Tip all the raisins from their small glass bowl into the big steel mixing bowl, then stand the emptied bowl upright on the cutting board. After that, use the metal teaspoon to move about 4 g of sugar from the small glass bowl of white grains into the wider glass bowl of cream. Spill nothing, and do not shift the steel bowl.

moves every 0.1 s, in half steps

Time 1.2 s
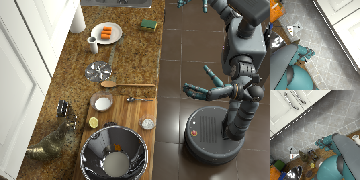C555 R553703501461523411408487537096t515488623i521606624m504606625r487607622l472604602e576734586 L547712409429491570571497571096t515512623i521394624m504394625r487393622l472396602e597783387

R504500502 L502498502
R502496502 L502494502
R502486502e500488500 L504484502e500486500
R504472502e500472500 L504472504e500474502
R504458504e500460500 L504458504e500460500
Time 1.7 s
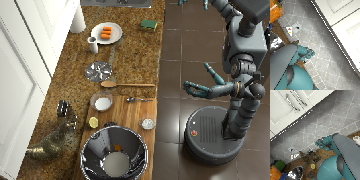C555 R553698501461523411408487537096t515488623i521606624m504606625r487607622l472604602e576731585 L547708409429491570571496571096t515512623i521394624m504394625r487393622l472396602e597779387

R504448504e498456498 L502448502e502450496
R502450502e498456496 L502450502e502452496
R502456502e500460498 L502458502e500458500
R502460502e500462500 L502460502e500462500
R504464504e500464502 L504462502e500464502
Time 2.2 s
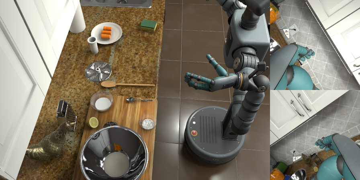C555 R553687501462524411408487536096t515488623i521606624m504606625r487607622l472604602e576719585 L547696409429491570571496571096t515512623i521394624m504394625r487393622l472396602e598767386

R504460504e500462500 L504460504e500462502
R504460504e498462500 L504460504e500462502
R504458502e498460500 L504456502e500460500
R502458502e500460500 L502458502e500460500
R502460502e500462500 L502460502e498462500
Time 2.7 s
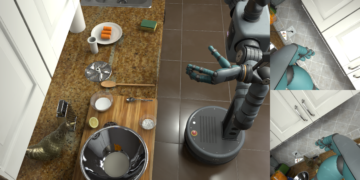C555 R553676501461523411408487537096t515488623i521606624m504606625r487607622l472604602e576707585 L547685409429491570571496571096t515512623i521394624m504394625r487393622l472396602e598755386

R504466502e500466502 L502464502e498468502
R504476502e498472504 L504474504e498478506
hold
R502498504
hold
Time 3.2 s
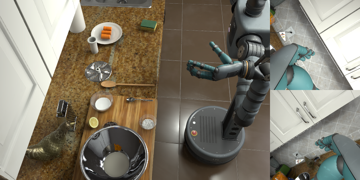C555 R553671501461523411408487537096t515488623i521606624m504606625r487607622l472604602e576702586 L547680409429491570571496571096t515512623i521394624m504394625r487393622l472396602e597751387

hold
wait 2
Lr500502500
Li501500500m501500500r500520501l501508504
L502498502i502500500r501552487l503537506
Lm502500500r502563458l507561486
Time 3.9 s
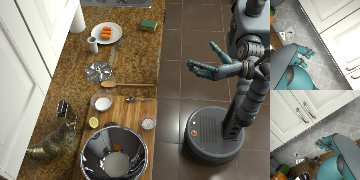C555 R553670501461523411408487537096t515488623i521606624m504606625r487607622l472604602e576702585 L547680409429491570571496571096t515512623i522395624m505394625r488432617l473420609e597750387

Li502500500r502543447l506554460
Lr502515460l505528455
Lr501501486l501504473
Lr500500498l500500491
Lr500500498
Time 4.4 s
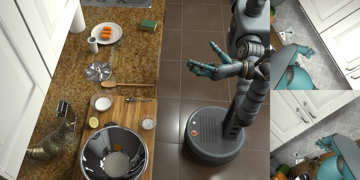C555 R553670501461523411408487537096t515488623i521606624m504606625r487607622l472604602e576702585 L547680409429491570571496571096t515512623i524395624m506394625r490460570l479461563e597750387

L500500498l500500498
L491504489502496500500
L478512475504492498500r500500498l500500498e493512509
L465522462504488494500l500500498e489516511
L453534451505486492500e481522517
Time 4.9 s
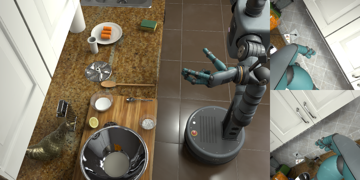C555 R553670501461523411408487537096t515488623i521606624m504606625r487607622l472604602e576702586 L542683403426491566567493574096t515512623i524395624m506394625r490460566l479462561e596753388

L440546444505482488500e477526520
L430562441503480484500e476528524
L420580443501480478500e472532530
L410596450498480472500e466532534
L403612462494480466500e463532541
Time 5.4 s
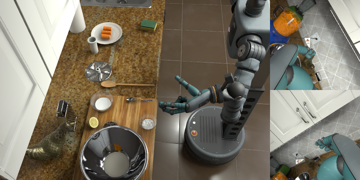C555 R553670501461523411408487537096t515488623i521606624m504606625r487607622l472604602e576701586 L520703387415505552551481584096t515512623i524395624m506394625r490460566l478461560e588761396

L400624479490484463500e459532545
L402632498483488459500e457528549
L407634520475492456500e456526555
L414630538469496454500e454520559
L423618555465502454500e456516559
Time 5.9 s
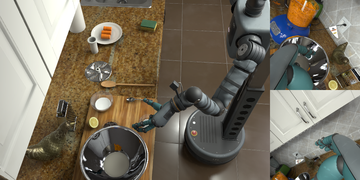C555 R553670501461523411408487537096t515488623i521606624m504606625r487607622l472604602e576701586 L492744389423551539535482592096t515512623i524395624m506394625r490460566l478461560e577768410

L434604566459506457500e456510561
L445586574455510461500e460506561
L453566577454514465500e462502559
L461548575454514469500e466498554
L469532570456514475500e469494550
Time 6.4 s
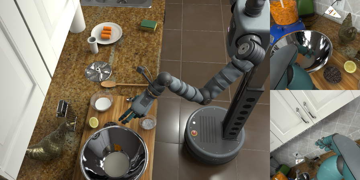C555 R553670501461523411408487537096t515488623i521606624m504606625r487607622l472604602e576701585 L479764406448583519542506591096t515512623i524395624m506394625r490460566l478461560e566770425

L476518564460514479500e475494546
L484508555465512484500e479492540
L489502543471508488500e484494531
L492498533478506493500e487494523
L495498520486506495500e493496514
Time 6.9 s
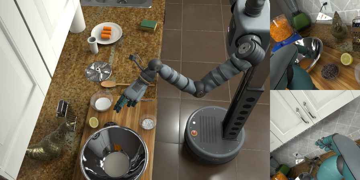C555 R553670501461523411408487537096t515488623i521606624m504606625r487607622l472604602e576701585 L474767419462592494553527580096t515512623i524395624m506394625r490460566l478461560e561768435

L499498510
hold
L504500500
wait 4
L506498500
hold
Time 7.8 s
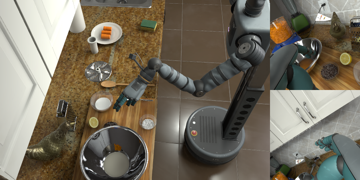C555 R553670501461523411408487537096t515488623i521606624m504606625r487607622l472604602e576701585 L474767419463593494554527580096t515512623i524395624m506394625r490460566l478461560e561768436

hold
Li500502501
Lt500494501i500509501m500506500
Lt500489501i500514501m500512500
Lt500489501i500512500m500512500
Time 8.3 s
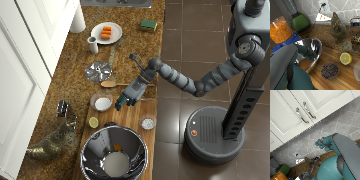C555 R553670501461523411408487537096t515488623i521606624m504606625r487607622l472604602e576701585 L474767419463593494554527580085t515504624i524406626m506402625r490460566l478461560e561768436

Lt500488500i500510499m500512500
Lt500488500i500511500m500512500
Lt500487500i500512500m500512500
Lt500487500i500513500m500512500
Lt500489500i500512500m500512500
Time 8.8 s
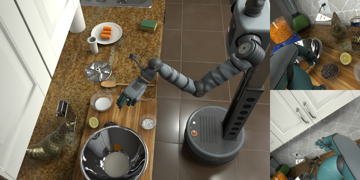C555 R553670501461523411408487537096t515488623i521606624m504606625r487607622l472604602e576701585 L474767419463593494554527580048t515486624i524424625m506421625r490460566l478461560e561768436

Lt500490500i500512500m500512500
Lt500491500i500512500m500512500
Lt500491500i500505500m500512500
Lt500490500i500506500m500505500
Lt500491500m500505500
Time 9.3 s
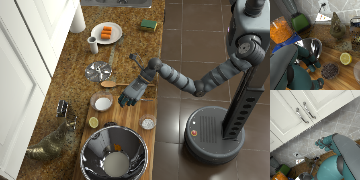C555 R553670501461523411408487537096t515488623i521606624m504606625r487607622l472604602e576701585 L474767419463593494554527580020t515472624i524437626m506436625r490460566l478461560e561768436

Lt500494499i499506499m500504499r500499499l501499499
Lt500499500i500501500m500503500r500499500l501500500
Lt500496499i500502499m500502499
L500508496t501489497i499505499m500505498r500500498l500500498
L493526488t500498500i500501500m500501500r500500501l499500500
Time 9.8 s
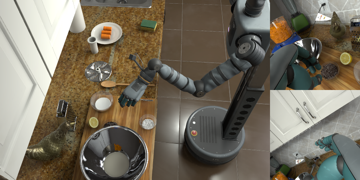C555 R553670501461523411408487537096t515488623i521606624m504606625r487607622l472604602e576701585 L474769419463593494554527580004t516462623i523443624m506442624r490460565l479461559e561768435

L489544483500502500500t500503501i500498501m500498501r500500501l500500501
L487554479t499506502i501496501l500500501
L486558477500502502500
L486556477500504502500i500499500
L489550481
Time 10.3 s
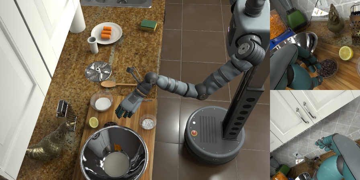C555 R553670501461523411408487537096t515488623i521606624m504606625r487607622l472604602e576701585 L469784413462592495556527578013t515467624i524439625m506439625r490460566l478461560e565771433

L491538487
L495524492
L500508496498500500500
hold
hold
hold
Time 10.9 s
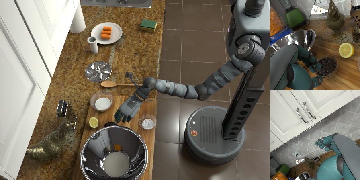C555 R553670501461523411408487537096t515488623i521606624m504606625r487607622l472604602e576701585 L468788411462592494556528578013t515467625i524439625m506439625r490460566l478461560e565772433

L504498502
L502502502500502500500
L496514498500506500500
L492526497500506500500
L490532497500504500500
L488532499
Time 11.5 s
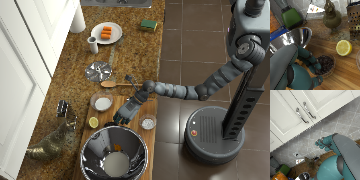C555 R553670501461523411408487537096t515488623i521606624m504606625r487607622l472604602e576701585 L466793411462593496559527576013t515467625i524439625m506439625r490460566l478461560e565771432

L492526501
L494520500
L496516500
L498512500
L500506502
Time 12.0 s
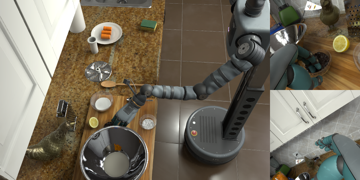C555 R553670501461523411408487537096t515488623i521606624m504606625r487607622l472604602e576701585 L464799410462593496559527576013t515467625i524439625m506439625r490460566l478461560e564771433

hold
hold
hold
hold
hold
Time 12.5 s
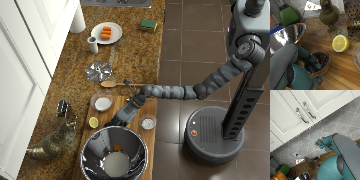C555 R553670501461523411408487537096t515488623i521606624m504606625r487607622l472604602e576701585 L463800410462592496559528576013t515467625i524439625m506439625r490460566l478461560e564771433

hold
L502498500
Lt500496500i500503500m500504500
Lt500494500i500505500m500505500
Li500505500m500505500
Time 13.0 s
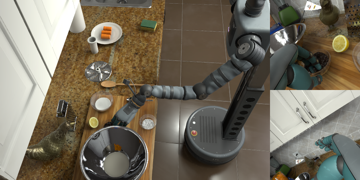C555 R553670501461523411408487537096t515488623i521606624m504606625r487607622l472604602e576701585 L463800410462592496559528576008t515464625i524442626m506441626r490460566l478461560e564770433

Lt500495500i500505500m500506500
Lt500500499i500506500m500506500
Li500506499m500501499
Lt500500499i500507499
Lt500496499i499502499m500503498
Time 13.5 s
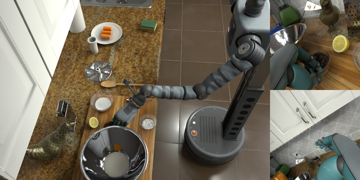C555 R553670501461523411408487537096t515488623i521606624m504606625r487607622l472604602e576701585 L463800410462592496559528576003t515465624i524449626m506445625r490460566l478461560e564770433

Lt502485496i498506498m500509497r500500498l500500499
Lt503477491i497510495m499512495r500500497l501500497
L504496502t503477491i498509496m499511495
L504488502t503476491i497508496m499511495r500500497l501499497
L502474502i497508496r500500497l501499497
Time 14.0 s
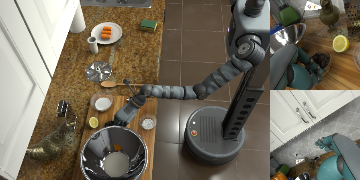C555 R553670501461523411408487537096t515488623i521606624m504606625r487607622l472604602e576701585 L463799410462593496559527576000t514464625i524452625m506448625r490460563l479461557e564770433

L500460502
L500448506m498510495r500500497l500500498
L497436518t504474490i497509496m498511494l500500498
L494426530t504471488i497510495m498512493r500499497l500500498
L498418528t505468486i496512494m497513492l500499498
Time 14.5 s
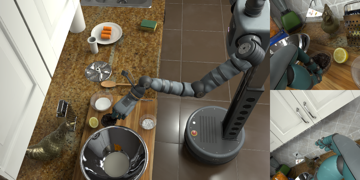C555 R553670501461523411408487537096t515488623i521606624m504606625r487607622l472604602e576701585 L462787413462593496559527576000t514464625i523452625m508449625r490460559l479460553e560767435

L501418518t505467485m496514492r499499498
L503430508r499499498l500499499
L502450502i493511495l500499499e484474495
L502472500
L504490498i495513494m497516491r500498499
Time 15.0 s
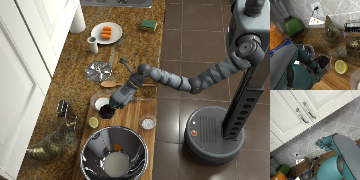C555 R553670501461523411408487537096t515488623i521606624m504606625r487607622l472604602e576701585 L462769416462593496559528576000t514462624i521449626m507449625r490458556l478458551e556761435

Li498517493
hold
hold
hold
hold
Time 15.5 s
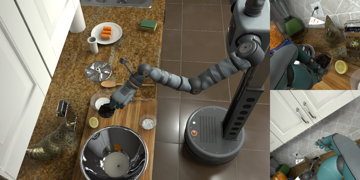C555 R553670501461523411408487537096t515488623i521606624m504606625r487607622l472604602e576701585 L462769416462593496559527576000t514463625i526453625m507449625r490457556l478458551e556761435

hold
hold
hold
hold
hold
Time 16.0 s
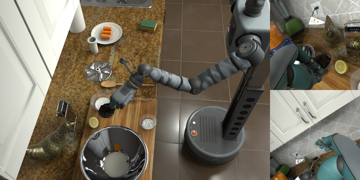C555 R553670501461523411408487537096t515488623i521606624m504606625r487607622l472604602e576701585 L462769416462593496559527576000t514464625i526453625m507449625r490457556l478458551e556761435

hold
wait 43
L513492481500504502500
L525486456498508504500
L539484429496512504500
L546486413496516504500
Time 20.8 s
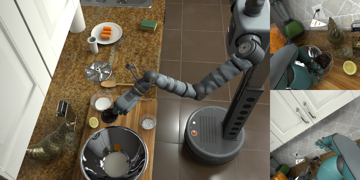C555 R553670501461523411408487537096t515488623i521606624m504606625r487607622l472604602e576701585 L467767405460592497564530571000t514464625i526453625m507449626r490457556l478458551e560764428

L550488403496518504500
L550492403496518504500
L550496404496516504500
L550498406494516504500
L552500406494518504500
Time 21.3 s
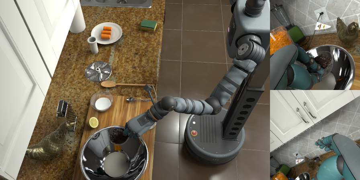C555 R553670501461523411408487537096t515488623i521606624m504606625r487607622l472604602e576701585 L479766381457590500573534560000t514464625i526453625m507449626r490457556l478458551e573766410

L552504404496518506500
L550508408496516506500
L545510417494514504500
L532506440486510497500
L520500465477508489500
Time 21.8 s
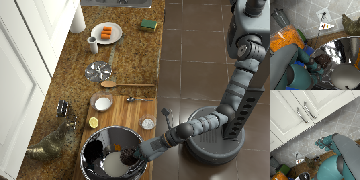C555 R553670501461523411408487537096t515488623i521606624m504606625r487607622l472604602e576701586 L491769356456590499580540545000t514464625i526453625m507449626r490457556l478458551e584762399

L509494489473504484500
L502492504469500482500
L499490510467500482500
L499490512467500482500
L499492512469500482500
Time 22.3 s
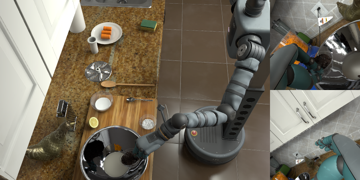C555 R553670501461523411408487537096t515488623i521606624m504606625r487607622l472604602e577701586 L491767356472592472587536532000t514464625i526453625m507449626r490457556l478458551e583759397

L497496512469500482500
L495496514467500482500
L497498516467500482500
L497498516469500482500
L495500516469500482500
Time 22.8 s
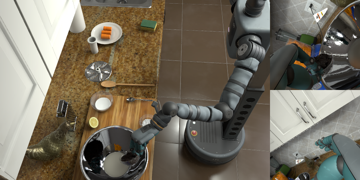C555 R553670501461523411408487537096t515488623i521606624m504606625r487607622l472604602e576701586 L490767358488583445593528523000t513463625i526454624m508449626r490457556l478458551e580757398

L493500516469502482500
L495500518469502482500
L495500518467500482500
L493500518467500482500
L493500518467500482500
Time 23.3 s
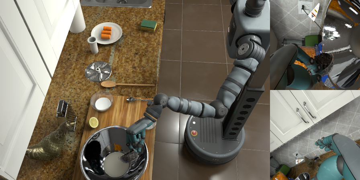C555 R553670501461523411408487537096t515488623i521606624m504606625r487607622l472604602e576701586 L488767361501563422597516515000t513463625i525454624m508448626r490457556l478458551e576757401

L493502518469500482500
L493500518469500482500
L495498518467500482500
L495498520467500482500
L493498518467500482500t506467485i494511495
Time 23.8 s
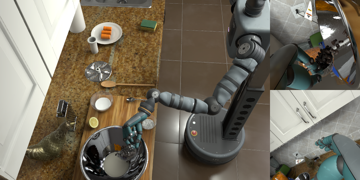C555 R553670501461523411408487537096t515488623i521606624m504606625r487607622l472604602e576701586 L485766365510535407599503512000t513463625i525454624m508448626r490457556l478458551e571758406

L493498518469500482500
L493496518469500482500
L493494518469500482500
L495492516467500482500
L495492516467500482500
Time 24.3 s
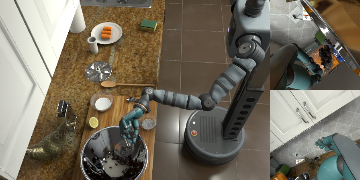C555 R553670501461523411408487537096t515488623i521606624m504606625r487607622l472604602e576701585 L483764369514503401598489514000t512463625i523453625m507448626r490457556l478458551e566758411

L495490516467500480500
L495490516469500480500
L497488516469500482500
L497490514471500484500
L499490512475500488500
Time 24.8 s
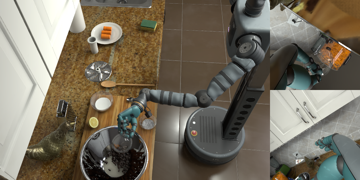C555 R553670501461523411408487537096t515488623i521606624m504606625r487607622l472604602e576701585 L481761373512473405595477519000t513463625i523453625m507448626r490457556l478458551e563758415

L501492508486500493500
hold
hold
hold
hold
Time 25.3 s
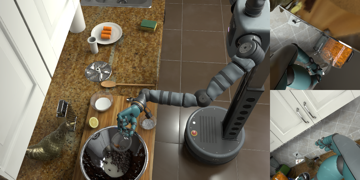C555 R553670501461523411408487537096t515488623i521606624m504606625r487607622l472604602e576701585 L480760373512469406595475520000t513463625i523453625m507448626r490457556l478458551e562758416

hold
hold
hold
L502498498501502488500
L500500496502504474500
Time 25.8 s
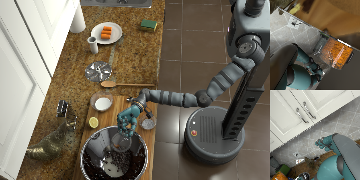C555 R553670501461523411408487537096t515488623i521606624m504606625r487607622l472604602e576701585 L480760373509469405593469519000t513463625i523453625m507448626r490457556l478458551e562758415

L498500494504506468500
L497500492504506468500
L498498494504504466500
L496498494504504466500
L496498494504506466500
